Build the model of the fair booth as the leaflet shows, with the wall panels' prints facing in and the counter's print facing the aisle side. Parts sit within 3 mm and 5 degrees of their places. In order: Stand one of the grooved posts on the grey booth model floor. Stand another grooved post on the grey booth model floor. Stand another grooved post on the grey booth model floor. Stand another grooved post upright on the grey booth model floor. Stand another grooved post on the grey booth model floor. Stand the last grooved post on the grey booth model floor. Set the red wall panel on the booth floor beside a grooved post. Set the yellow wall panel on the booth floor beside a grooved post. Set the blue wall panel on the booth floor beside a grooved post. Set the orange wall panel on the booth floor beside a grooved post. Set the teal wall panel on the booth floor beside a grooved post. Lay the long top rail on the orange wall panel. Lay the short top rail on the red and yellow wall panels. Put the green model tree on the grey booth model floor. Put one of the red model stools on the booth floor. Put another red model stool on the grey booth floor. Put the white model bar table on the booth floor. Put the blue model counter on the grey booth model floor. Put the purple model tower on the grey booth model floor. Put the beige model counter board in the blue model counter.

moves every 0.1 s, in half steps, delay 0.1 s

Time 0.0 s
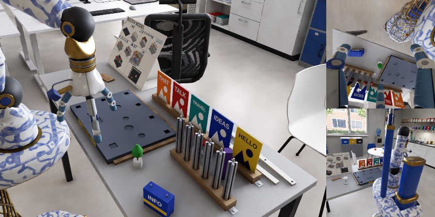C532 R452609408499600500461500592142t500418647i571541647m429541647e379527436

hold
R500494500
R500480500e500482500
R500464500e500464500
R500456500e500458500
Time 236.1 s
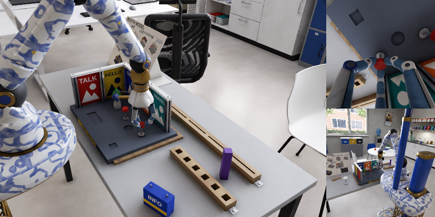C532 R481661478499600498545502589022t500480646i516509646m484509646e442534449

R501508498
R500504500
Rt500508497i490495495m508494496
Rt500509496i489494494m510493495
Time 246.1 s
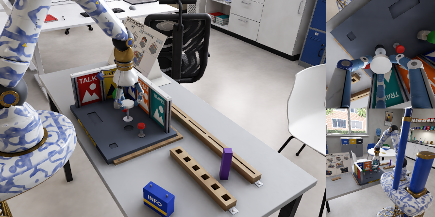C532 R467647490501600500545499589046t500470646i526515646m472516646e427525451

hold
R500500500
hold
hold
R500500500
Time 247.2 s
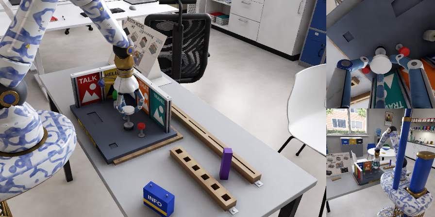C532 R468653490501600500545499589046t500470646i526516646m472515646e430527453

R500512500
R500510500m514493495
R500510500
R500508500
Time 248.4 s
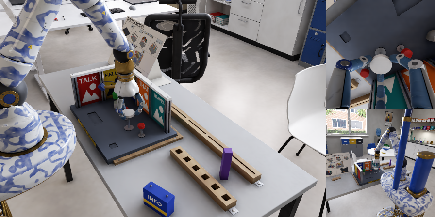C532 R468656490501600500545499589049t500469646i528516646m471517646e432529455

R503470493500502500500t500497500i502501500m498501500
R512466466t500491500i506504500m493504500
R521474437500504500500i506504500m495503500
R530488417498506499500i505503500
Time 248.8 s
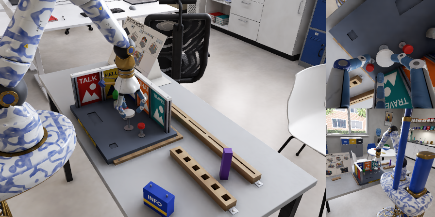C532 R469650485501600501546499589059t500463646i532519647m467519646e429526451

R534500406498506499500
R536504402499506502500
R536504402499506502500m499500500
R534506402498506499500
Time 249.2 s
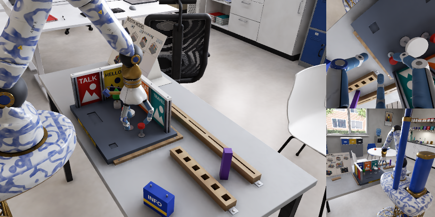C532 R477650464500600501551499586065t500459646i535521647m465520646e431524442

R533506403498506499500
R535506404498506499500
R536506402498506499500
R535504404498506499500
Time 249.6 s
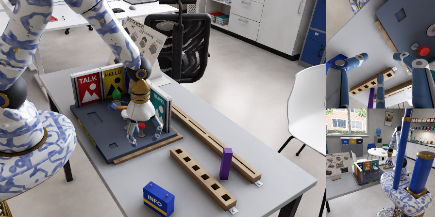C532 R484652442501600500554500584066t500459646i535521647m465520646e434525433

R533504403497506501500
R534506402497506501500
R535506404500506500500
R534504406499506497500
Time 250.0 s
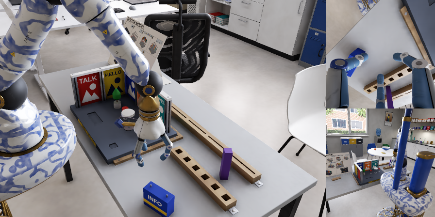C532 R492653421499600500558501582066t500459646i535521647m465520646e439527424

R532504407498506499500
R528504421498506499500
R523504440
R513502462498502499500
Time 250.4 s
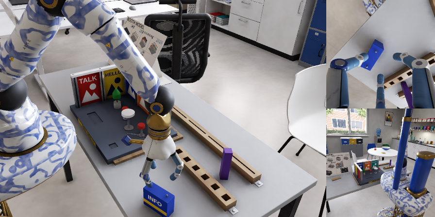C532 R498654402499600499561501579066t500459646i535521647m465520646e444532415

R508500482
R503500493
hold
hold
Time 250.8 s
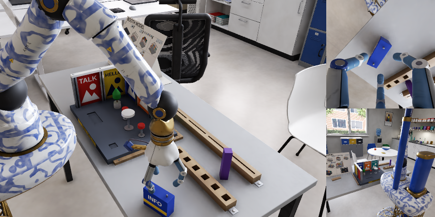C532 R500654398500600499562501579066t500459646i535521647m465520646e445533413

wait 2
R500512500t500504500i496497500m504498500
R499526502
R500534500t500505500i496497500m504498500
R500538500t500505500i496498500m504498500
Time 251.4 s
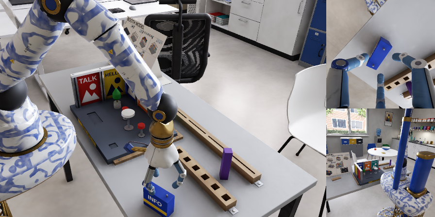C532 R500657398500600499562501579060t500462646i533519647m467519646e446534412

R500538500i496498500m504498500
R499534502t500504500i496498500m504498500
R499524502t500499500i496498500m504498500
R500514500t500499500i496498500m504498500
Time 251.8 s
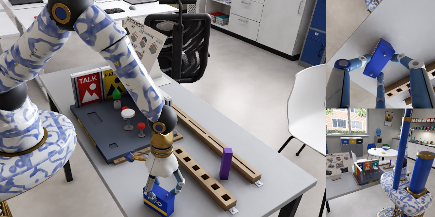C532 R500665398499600499562501579051t500466646i529517647m471517646e451539411

R500506500i496497500m504498500
Ri496497500m504497500
Ri496497500m499500500
Ri496497500
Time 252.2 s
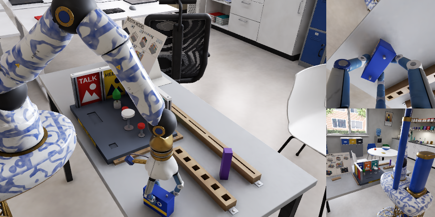C532 R500667399500600499562501579046t500465647i525515647m475515647e452540411

Ri495497500
Rt500501500i498498499m501499500
Rt500508498i491494496m510494497
Rt500515495i484489491m518489492
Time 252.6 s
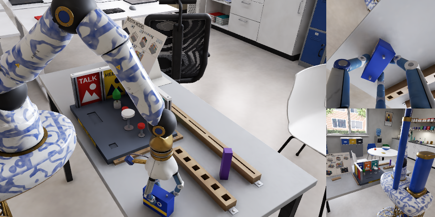C532 R500667399500600499562501579045t500464647i522514647m474516646e452540411

Rt500519494i481487489m521487490
Rt500519493i486487491m514489493
Rt500522492i492487494m506490496
R500494500t500520494i490488494m508490495
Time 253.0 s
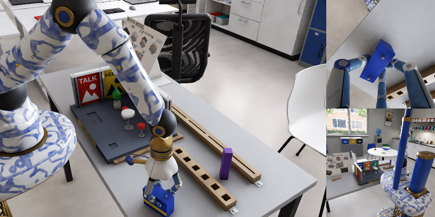C532 R500667399500600499562501579028t500465646i510512642m489512642e452540411

R500488500
R497480503502502501500
R494474508
R481472531500502500500i494488494
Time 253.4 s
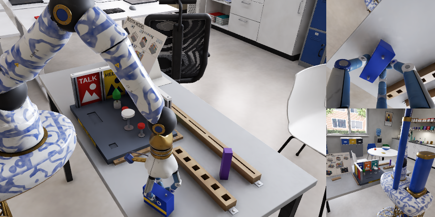C532 R499665399500600499562501578027t500466647i507512642m490512642e451538411

R466476557500504500500
R454482574500506500500
R449488583499508502500
R445492586499508502500
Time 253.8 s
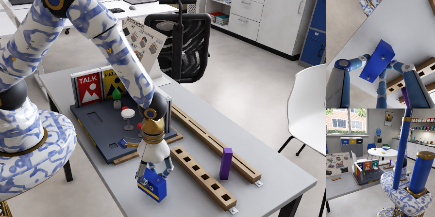C532 R493660410500600499565500576026t500465647i507512642m490512642e445532418

R445492586502508501500i495487494m505489495
R444492587502508501500
R447492586501508503500
R447492586501506503500
